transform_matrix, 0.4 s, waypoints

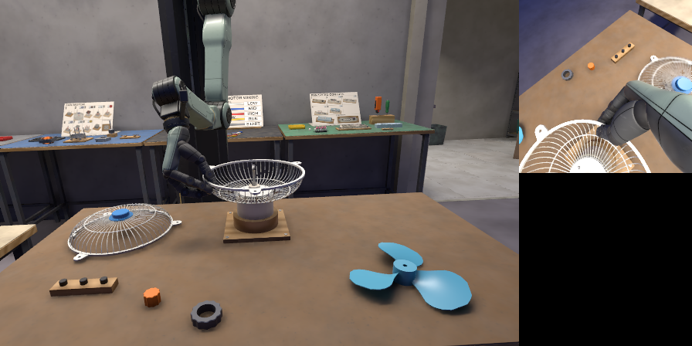R 461 -346 147, 57 46 -68, -10 -78 -61, 2, tips 19 41 149, 27 60 150, 6 65 149, -16 63 145. Base. Camera 1068 -724 390, -71 64 -29, 68 73 -4
matrix: 0.812 -0.101 0.575 0.461 -0.420 -0.784 0.457 -0.346 0.405 -0.612 -0.679 0.147; gripper: 0.002; thumb: 0.019 0.041 0.149; index: 0.027 0.060 0.150; middle: 0.006 0.065 0.149; ring: -0.016 0.063 0.145
base: 0.000 0.000 0.000

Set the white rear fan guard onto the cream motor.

matrix: 0.813 -0.101 0.574 0.461 -0.421 -0.782 0.459 -0.346 0.403 -0.615 -0.678 0.147; gripper: 0.020; thumb: 0.019 0.034 0.148; index: 0.027 0.077 0.150; middle: 0.005 0.075 0.149; ring: -0.016 0.074 0.145
base: 0.000 0.000 0.001
